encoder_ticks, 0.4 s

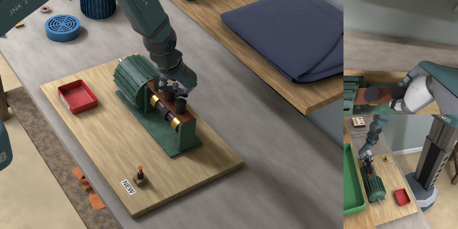R joints 3 63 90 6 50, 653 -1 1021, -4 46 -89, 66 -65 -37, 15, tips 15 26 124, 16 68 125, 6 43 73. Torso joints 937. Camera -200 -739 1979, 56 48 -68, 67 -74 3
2088,2764,3069,2112,2616,15,15,26,124,16,68,125,6,43,73,937

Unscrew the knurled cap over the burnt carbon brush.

2070,2797,2948,2267,2196,0,17,49,117,19,47,118,6,43,69,937
